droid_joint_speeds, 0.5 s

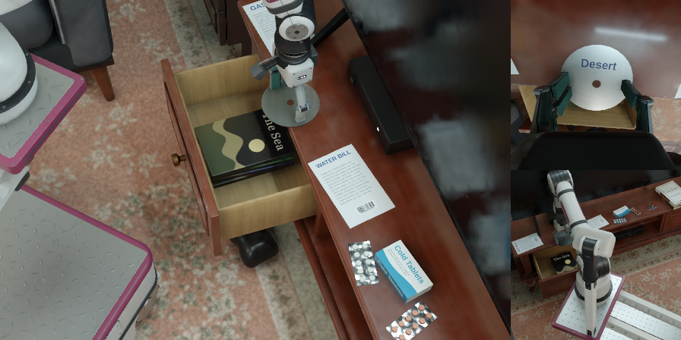R joints 44 62 -6 94 14 23 -20, 728 -404 210, 1 -1 -100, -63 -78 0, 85. Torso joints 175. Camera -132 -760 1457, 46 23 -85, 46 -89 1

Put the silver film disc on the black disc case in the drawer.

[0.03, -0.11, 0.04, 0.28, 0.01, -0.19, -0.04, 0.00, 0.000]
